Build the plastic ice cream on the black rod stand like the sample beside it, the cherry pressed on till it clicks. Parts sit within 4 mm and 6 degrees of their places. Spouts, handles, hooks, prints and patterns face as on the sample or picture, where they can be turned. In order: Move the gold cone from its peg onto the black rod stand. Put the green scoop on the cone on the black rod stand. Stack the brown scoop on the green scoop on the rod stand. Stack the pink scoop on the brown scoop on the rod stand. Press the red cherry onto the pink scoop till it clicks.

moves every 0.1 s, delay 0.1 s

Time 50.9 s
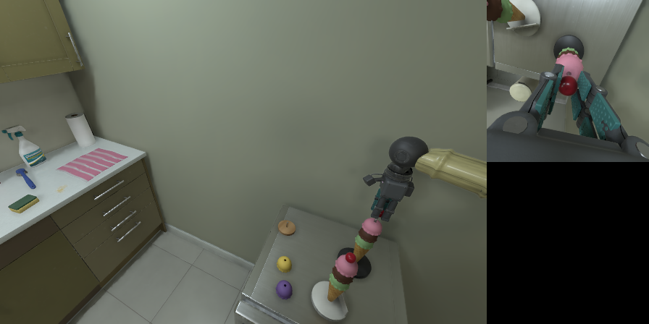C535 R612640373503600499545500589024e676579273

R499512500
R500510499e500505500
R499509499e500505500
R499509500e501505499
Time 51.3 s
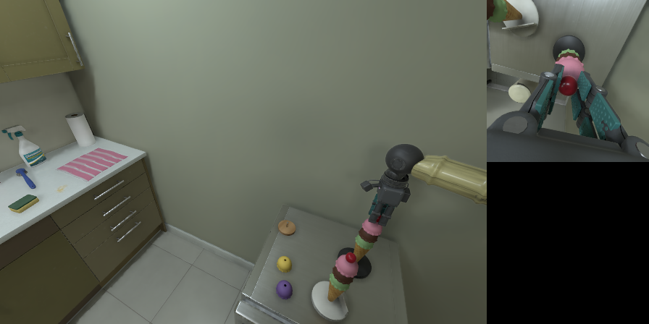C535 R613644373503600499545500589024e676579273

R499509500
R499510499
R499514499
R500518499
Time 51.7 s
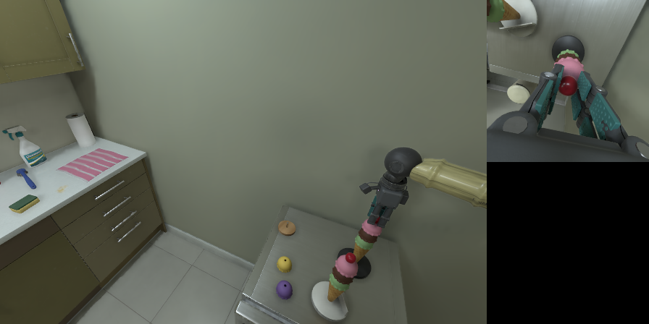C534 R613646373503600500545499589024e676581273

R500521499
R499521499
hold
hold
R499515499
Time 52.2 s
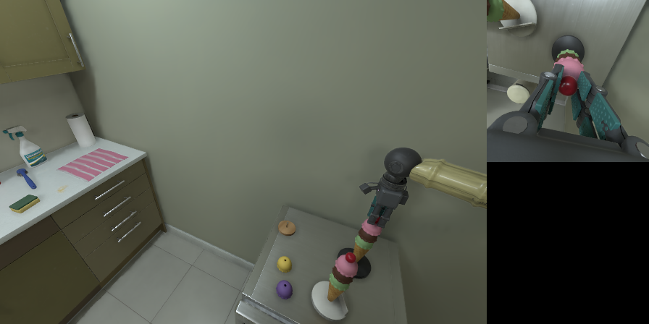C534 R613646374503600500545499589024e676581274

R499510499
R499505500
R499501500
R499499500
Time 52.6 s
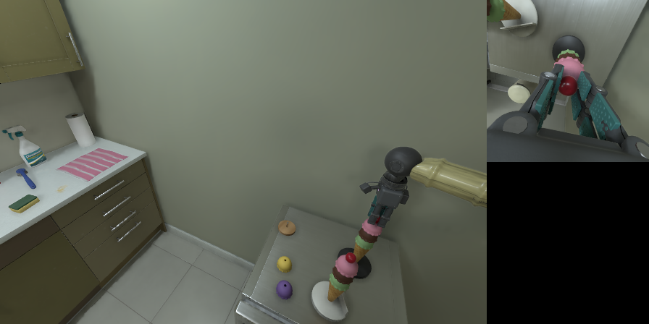C535 R613646373503600499545500589024e676581273

R498498500
R498497500
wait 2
R498498500
R499499500500500500530
hold
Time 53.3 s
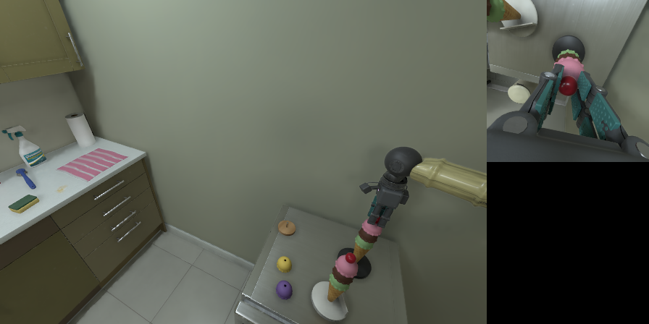C535 R612646373503600499545500589025e676581273

hold
R499500500
R499499500
R499490499
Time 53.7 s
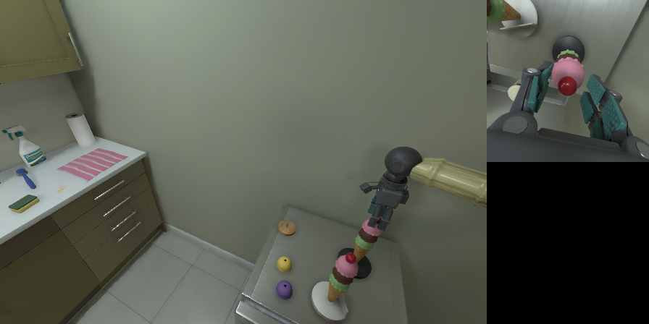C535 R612646373503600499545500589054e676581273

R498478500
R493470502
R487467506
R477469512
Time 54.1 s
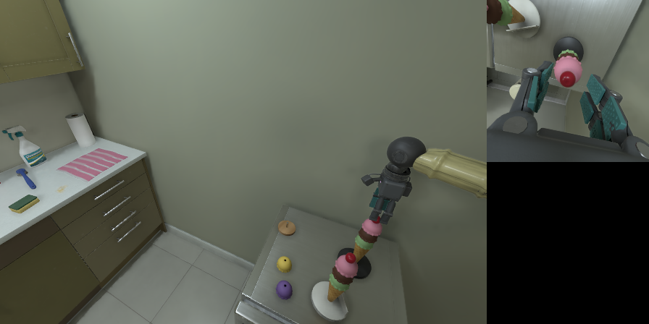C535 R611636374503600499545499589055e675579273

R470473515e489492527
R471480513
R479486509
R490492505
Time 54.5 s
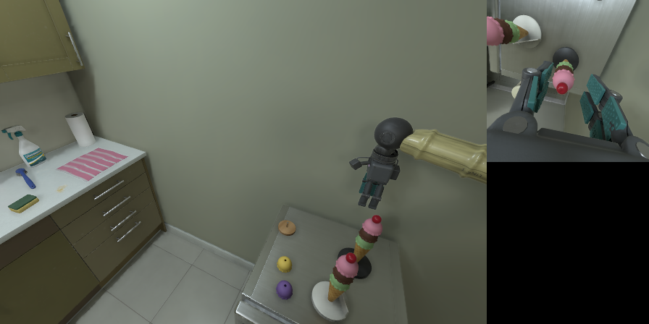C535 R600625379503600499545500589054e672575283

hold
hold
hold
hold
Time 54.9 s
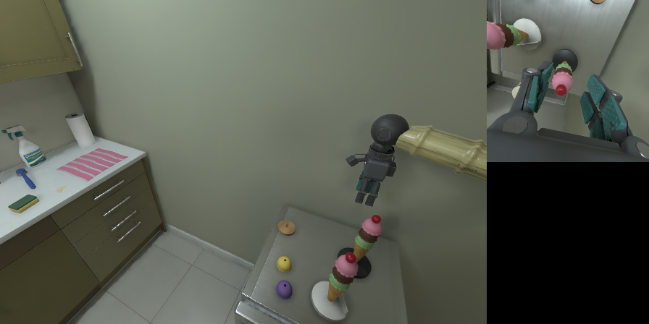C535 R599624380503600499545500589054e670574286

hold
hold
hold
hold
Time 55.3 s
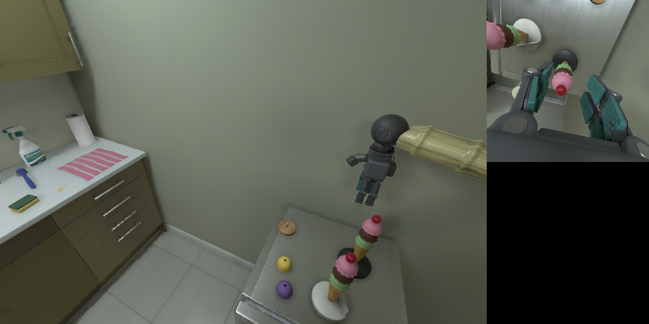C535 R599624380503600499545500589054e670574286

hold
hold
hold
hold
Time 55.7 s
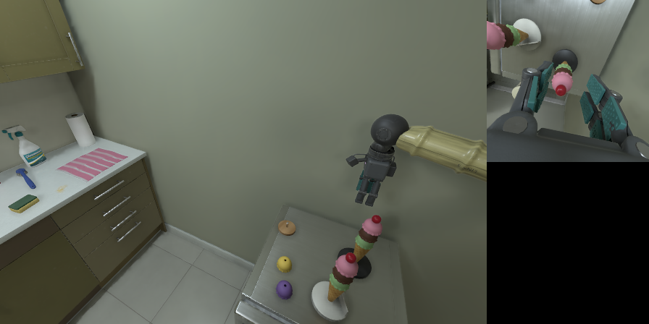C535 R599624380503600499545500589054e670574285

done
